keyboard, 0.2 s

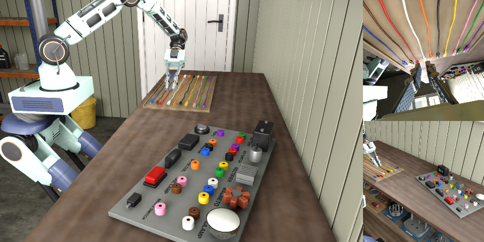R -47 372 1235, -12 68 -72, 99 1 -16, 16. Base. Camera 446, 0 40 91, 100 0 0

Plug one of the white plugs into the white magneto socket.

> a2 f7 s16
